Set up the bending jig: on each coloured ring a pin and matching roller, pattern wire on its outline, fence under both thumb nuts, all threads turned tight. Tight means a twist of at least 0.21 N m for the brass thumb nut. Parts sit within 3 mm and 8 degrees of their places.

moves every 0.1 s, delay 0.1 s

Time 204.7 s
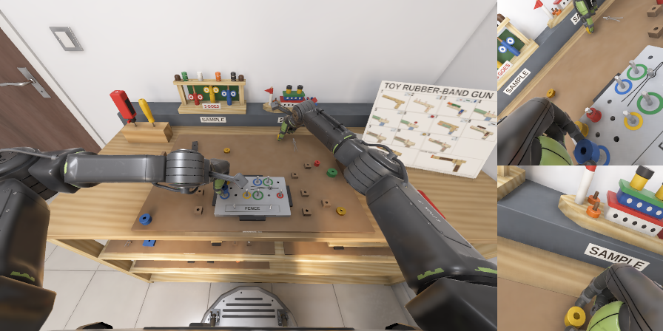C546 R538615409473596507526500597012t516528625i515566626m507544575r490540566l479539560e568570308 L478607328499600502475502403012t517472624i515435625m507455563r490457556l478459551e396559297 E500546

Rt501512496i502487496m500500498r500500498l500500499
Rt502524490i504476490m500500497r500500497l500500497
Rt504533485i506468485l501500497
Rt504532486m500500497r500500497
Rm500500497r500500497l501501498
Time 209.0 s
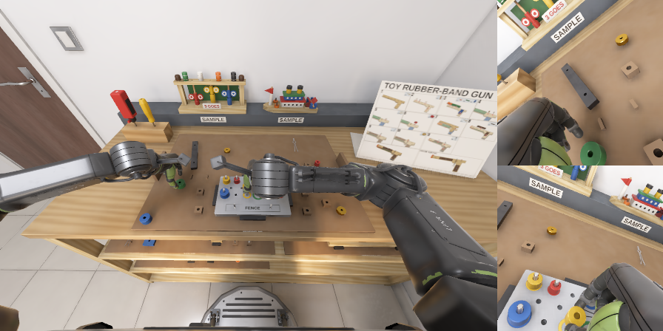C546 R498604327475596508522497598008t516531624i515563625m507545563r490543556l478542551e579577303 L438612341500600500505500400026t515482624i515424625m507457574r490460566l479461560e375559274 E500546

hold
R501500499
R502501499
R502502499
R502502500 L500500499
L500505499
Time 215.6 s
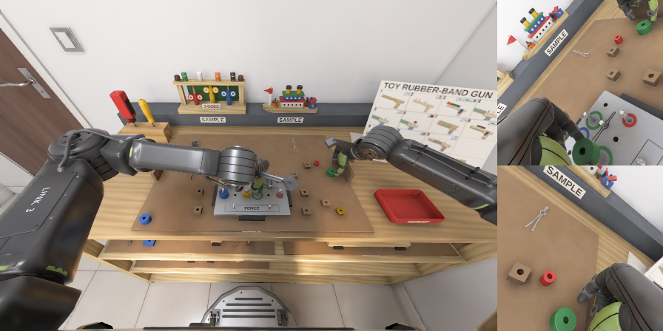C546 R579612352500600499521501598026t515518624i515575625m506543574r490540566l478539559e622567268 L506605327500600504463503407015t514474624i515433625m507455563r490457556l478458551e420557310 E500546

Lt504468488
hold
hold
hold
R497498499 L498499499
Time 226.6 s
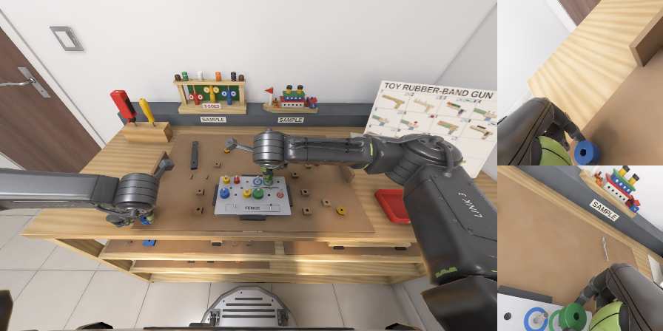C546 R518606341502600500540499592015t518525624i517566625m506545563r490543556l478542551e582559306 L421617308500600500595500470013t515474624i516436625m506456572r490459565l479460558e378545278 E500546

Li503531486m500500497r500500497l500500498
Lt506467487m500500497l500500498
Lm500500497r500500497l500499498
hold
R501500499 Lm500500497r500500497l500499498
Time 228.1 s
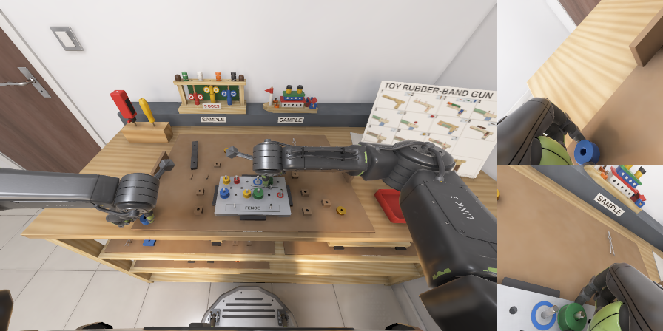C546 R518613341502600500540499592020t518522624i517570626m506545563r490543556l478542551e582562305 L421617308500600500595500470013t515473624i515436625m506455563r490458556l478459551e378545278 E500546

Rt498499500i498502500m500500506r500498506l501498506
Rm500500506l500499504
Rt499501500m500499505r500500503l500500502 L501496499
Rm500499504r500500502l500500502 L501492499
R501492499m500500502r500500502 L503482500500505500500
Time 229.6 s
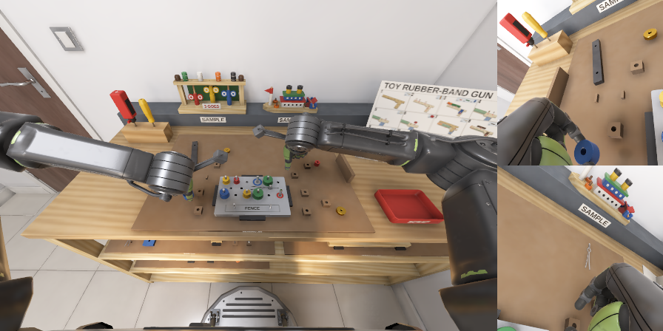C546 R536601350501600500530500595011t516528623i516564624m506543573r490540565l479539559e599554296 L456603321499600500551500414012t515473624i515436625m506455563r490457556l478459551e397533295 E500546

R545499521501494500500 L547498518500524500500
R545501521501493500500 L547499519500524500500
R544503520500493500500e519499481 L547499519500525499500
R537512516500494500500 L547499519500525499500
R528521512500495501500 L546498519501524499500
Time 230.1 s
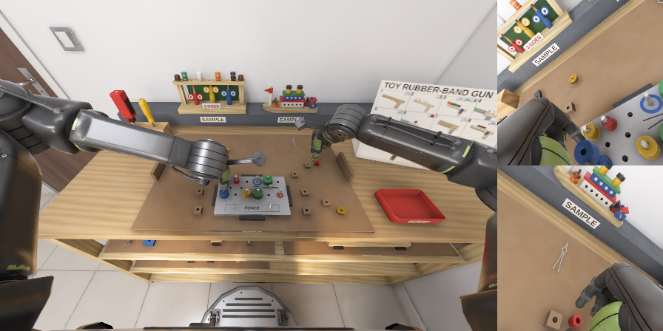C546 R561602361501600500518500598015t515525624i515568625m506543574r490540566l479539560e612555284 L482603332499600500506500400012t515473624i515436625m506455563r490457556l478459551e411533303 E500546

R516522507500496500500 L544499518501523499500e523502510
R505516502501498500500 L540500517500521499500
R499508499 L528503512500516499500
L514506506500508499500
L504504502501503499500
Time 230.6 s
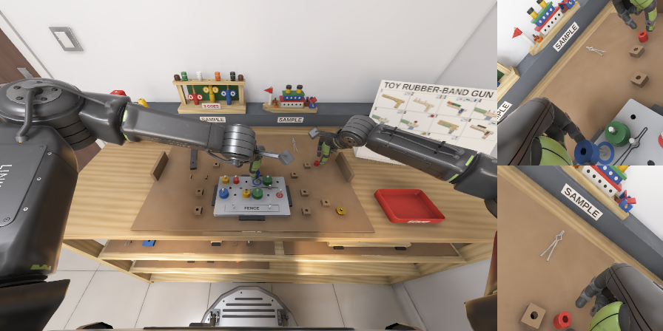C546 R569611365500600500512500599016t515525624i515569625m506543574r490540566l479539560e614558280 L505603341499600501466500406012t515473624i515436625m506455563r490457556l478459551e423535308 E500546

L500501500
hold
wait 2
L499499499
hold
R497499499 L498499499
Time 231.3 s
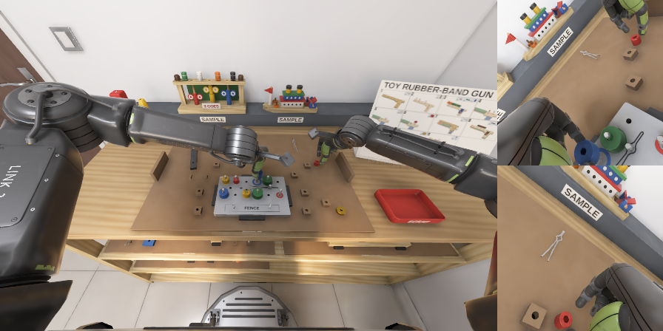C546 R569611365500600500512500599016t515525624i515569625m506543574r490540566l479539560e615558280 L507605342500600501464501407012t515473624i515436625m506455563r490457556l478459551e424536309 E500546

L497499499
hold
R499498499
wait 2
L500499498
L500500499
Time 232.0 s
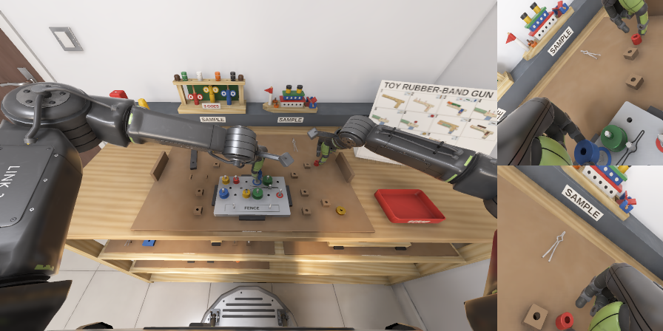C546 R569611365500600500512500599016t515525624i515569625m506543574r490540566l479539560e614559281 L506605342500600501464501407012t515473624i515436625m506455563r490457556l478459551e423536308 E500546

L499501500
R499501498 L498501500
R497505497 L498501500
R496509497 L499501500
R497509498 L499502499
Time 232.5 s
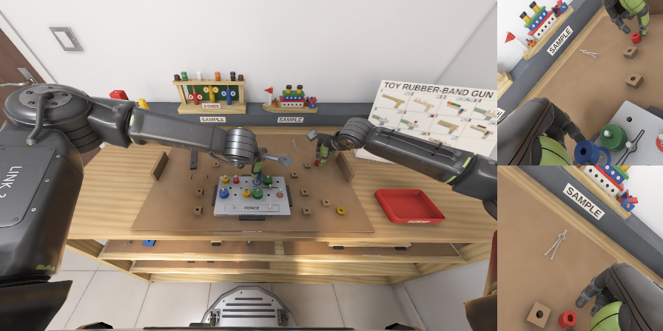C546 R568613364500600500512500599016t515525624i515569625m506543574r490540566l479539560e614559281 L506606342500600501464501407012t515473624i515436625m506455563r490457556l478459551e423537309 E500546

R498506499 L499502498
hold
hold
Rt501504500i500497500
Rt501505500i500496500
Rt500505500i500496500
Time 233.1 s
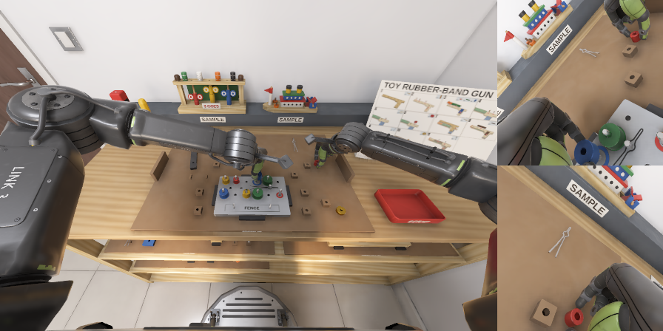C546 R568616364500600500512500599014t515527624i515567625m506543574r490540566l479539560e614560281 L506607342500600501464501407012t515473624i515436625m506455563r490457556l478459551e423537309 E500546

Rt500504500i500496500
Rt500504500i500496500
Ri500496500
Rt500502499i500497499
Rt501515495i502485495m500500498r500500498l500500498
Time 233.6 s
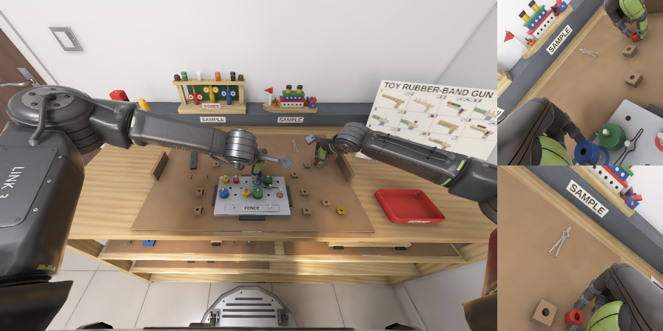C546 R568616364500600500512500599007t515531625i515563626m506543574r490540566l479539560e614560281 L506607342500600501464501407012t515473624i515436625m506455563r490457556l478459551e423537309 E500546

Rt503527489i505474489m500500497r500500497
Rt504532486i506470486m500500497l501500497
Rm500500497r500500497
Rt503531486i506470485m500500497r500500497l501501497
Rm500500497
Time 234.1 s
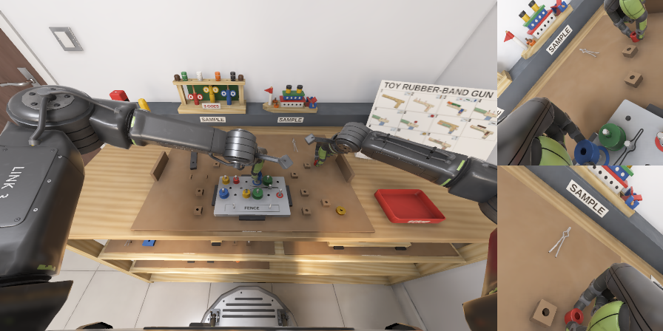C546 R568616364500600500512500599004t516534624i515561625m506544570r490540562l479539557e614560281 L506607342500600501464501407012t515473624i515436625m506455563r490457556l478459551e423537309 E500546

Rm500500497r500500497l500500498
Rm500500497l500500498
Rm500500497r500501497l500500498
L499505499
Rm500500497r500501498l500501498 L499512499t503468487
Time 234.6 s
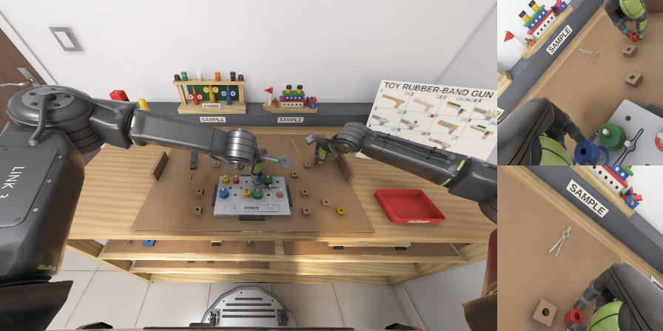C546 R568616364500600500512500599004t515534624i516561625m507544566r490541558l479540553e614560281 L506607342500600502464501407012t515473624i515436625m506455563r490457556l478459551e423537309 E500546

L500514499
Rm500501498r499501498 L500512499t502472490i505527489
L499506499t501488497i502512497
Lt501501500i500499500
R499499499 Lt501503500i500497500
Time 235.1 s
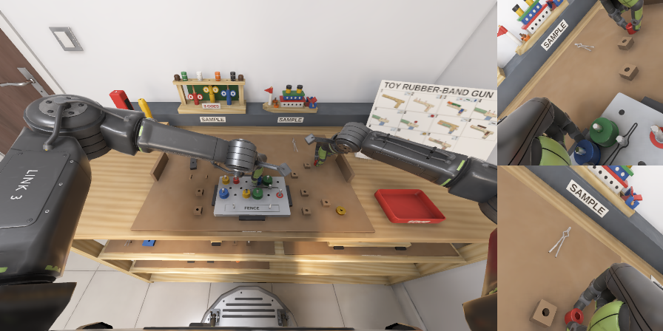C546 R568616364500600500512500599004t515534624i516561625m507545563r490542556l478541551e614560281 L506613342500600501464501407013t514473624i515435625m506455563r490457556l478459551e424541310 E500546

Lt501504500i500496500
Lt501505500i500494500m500501504r500500503l500500502
Li500496500m500502507r500501504l500501503
Lt500501500m500502508r500502507l501502506
Lm500500506
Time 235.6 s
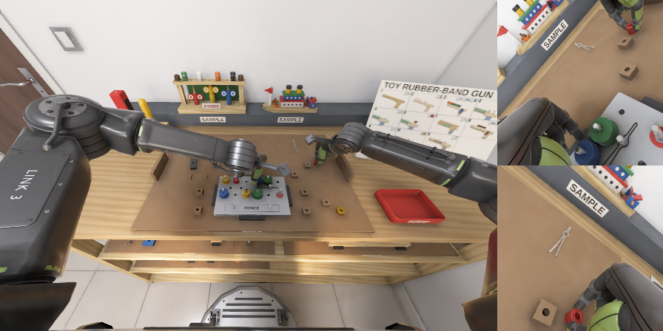C546 R568616364500600500512500599004t515534624i516561625m507545563r490542556l478541551e614560281 L506613342500600501464501407022t515479624i515428625m506457568r490458559l478459553e424541310 E500546

Lm500500502r500500503l500500503
Lm500500502r500500502l500500502
L499493499m500500502r500500502l500500502
L499485499
L499477499r500500502
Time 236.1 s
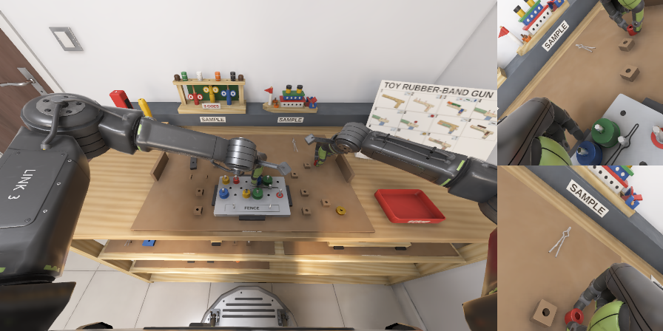C546 R568616364500600500512500599004t515534624i516561625m507545563r490542556l478541551e614560281 L506611342500600502464501407021t515479624i515428625m506457573r490459565l478460558e424541310 E500546

L498472500t500499500i500501500m500499501
R500496499 L490479504500493500500t500496500i500505499m500499500r500501500
R499493499 L478489511500484500500t500499500i500501500m500499501r500501500
R497483497500498500500 L470495517500476500500t500497500i500504500m499500500
R493473494500496500500 L465498520500471500500t500501500i500499500m500500501
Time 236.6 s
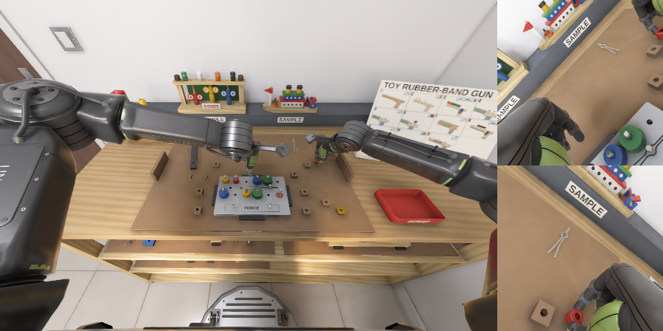C546 R568614364500600500512500599004t515534624i516561625m507545563r490542556l478541551e614560281 L500601345500600501480501402018t515476624i515430625m506456574r490460566l478460559e421535308 E500546

R484471485501495500500 L464499519500469500500i500499500
R473475474501494500500 L464499519500468500500e501498500
R466484468501494500500 L464499519500469500500
R462492466501493500500 L464498520500469500500
R461497465500493500500e494497507 L464500520500469500500
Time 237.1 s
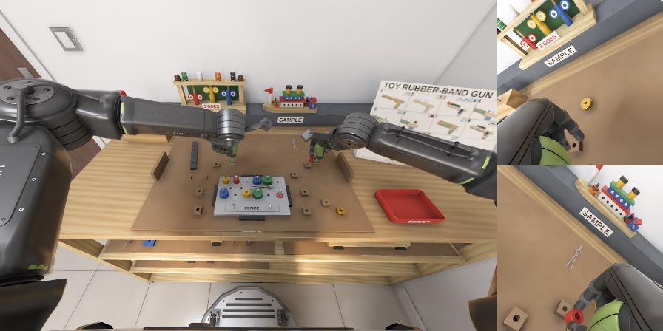C546 R555603352500600502501498600004t515534624i516561625m507545563r490542556l478541551e616556280 L481601357500600500538500408019t515477624i515429625m507456575r490460566l478460559e420534307 E500546

R461498465500493500500 L464499520500469500500
R462497465501493500500 L464499520500469500500
R462497464500493500500 L465499520500469501500
R464498466500494500500 L465499519500469501500
R466499468500494500500e484500517 L464499520501469500500
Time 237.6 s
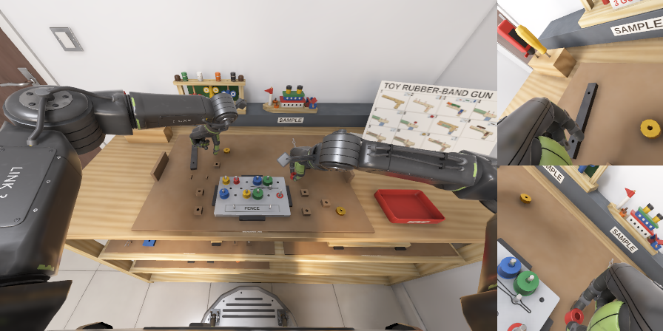C546 R534602334500600503488497599004t515534624i516561625m507545563r490542556l478541551e612556284 L461602369500600499584499446019t515477624i515429625m507456575r490460566l478460559e423537309 E500546

R476502477500495501500e489499511 L464501520501469500500
R487505488 L465505519500469500500
R495504495500499500500 L473513515500471500500
L480521512501473500500
L487522507501479500500
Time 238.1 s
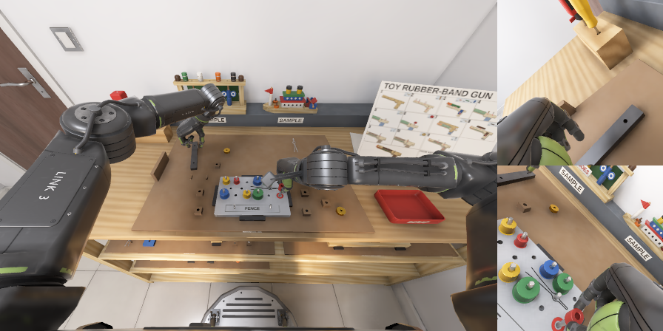C546 R526604326500600504482496598004t515534624i516561625m507545563r490542556l478541551e607557290 L444607379501600499600499501019t515477624i515429625m507456575r490460566l478460559e432545312 E500546

L493517502501487500500
L497510499501494501500
hold
hold
Rt505530486r500501500l500501499 L499498499500500500500
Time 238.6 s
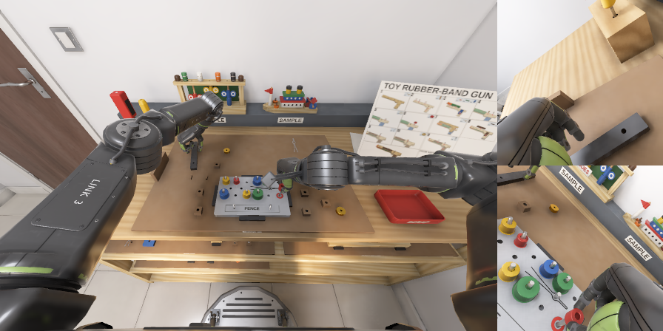C546 R526604326499600504482496598004t515534624i516561625m507545563r490542556l478541551e606557290 L442613381501600500598499518019t515477624i515429625m507456575r490460566l478460559e442554313 E500546

hold
hold
R500500499
hold
hold
